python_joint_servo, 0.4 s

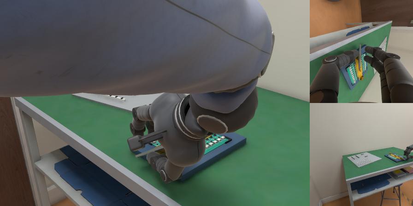R joints 84 73 -108 108 -36 31 44, 650 -315 847, 3 77 -63, 4 63 77, 16, tips 0 -20 177, 15 19 178, -15 19 178. Torso joints 686. Camera 390 -819 1189, 43 80 -41, 87 -50 -5
arm.servo_j([1.466, 1.270, -1.877, 1.887, -0.627, 0.539, 0.760])
arm.gripper.move(0.016)
arm.move_thumb(0.000, -0.020, 0.177)
arm.move_index(0.015, 0.019, 0.178)
arm.move_middle(-0.015, 0.019, 0.178)
torso.move(0.686)

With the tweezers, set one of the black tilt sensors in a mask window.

arm.servo_j([1.460, 1.269, -1.878, 1.885, -0.622, 0.535, 0.757])
arm.move_index(0.015, 0.018, 0.178)
arm.move_middle(-0.015, 0.019, 0.179)
